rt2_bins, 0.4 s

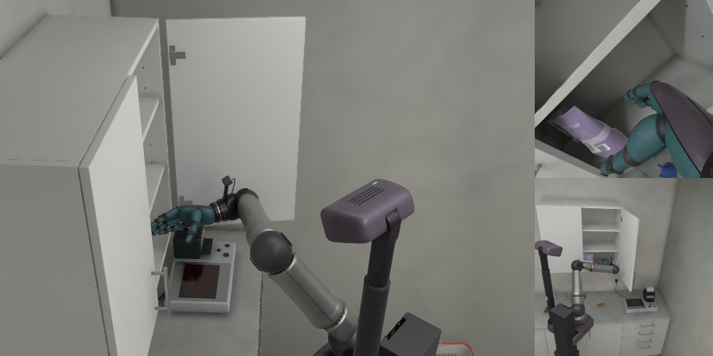R 567 144 1411, -18 97 -16, 98 18 0, 96, tips 15 -12 123, 21 106 124, 4 107 125, -13 107 122, -28 104 102. Camera -453 1007 2428, 53 -66 -54, -77 -64 3

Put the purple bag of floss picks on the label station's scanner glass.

0 135 144 119 127 126 140 0 128 128 128 128 128 128 128 128 128 128 128 128 128 128 128
